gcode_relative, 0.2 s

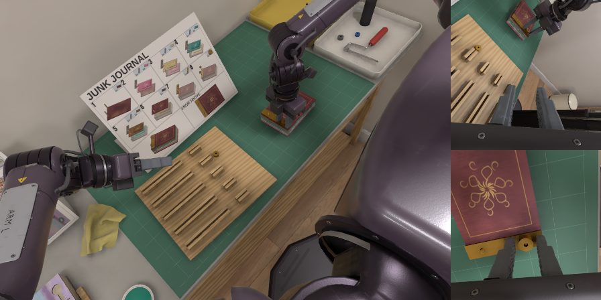R 412 -232 58, 0 1 -100, -98 19 0, 27. L 496 133 250, -32 -76 -57, -71 -21 67, 26. Base. Camera 118 250 831, 41 -33 -85, -77 -63 -13

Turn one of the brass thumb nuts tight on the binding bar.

T1 G91 G1 X0.1 Y-0.1 Z-0.9 A0.0 B0.1 C0.2 S0.0
